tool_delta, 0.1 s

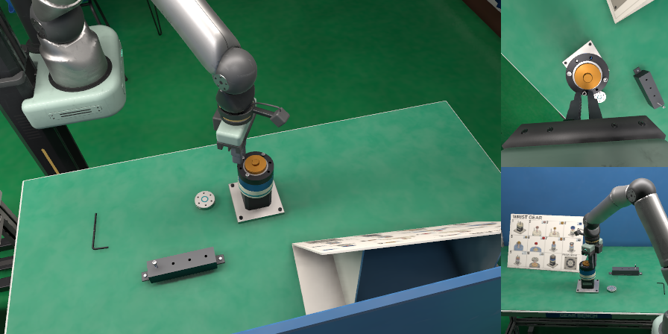R -35 680 557, 0 100 0, -29 0 -96, 12. Camera 827, -1 79 61, 100 2 0

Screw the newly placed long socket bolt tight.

R501503500500500459500
